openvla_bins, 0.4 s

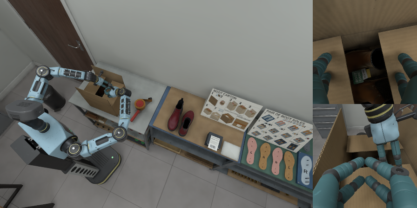R -397 -104 1334, -78 -11 62, 44 -81 40, 0, tips 18 -8 131, 19 8 131, -19 8 131, -19 -8 131. L -464 -187 1472, 24 10 97, 83 49 -26, 107, tips 19 62 131, 19 -62 131, -19 -68 129, -19 62 131. Base. Camera 1482, 0 -45 -89

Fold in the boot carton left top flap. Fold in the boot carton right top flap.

115 146 83 128 140 154 0 128 143 119 128 106 113 128 107 113 128 149 113 128 128 128 129 128 128 245 128 128 128 128 128 128 128 132 129 128 127 128 128 128 128
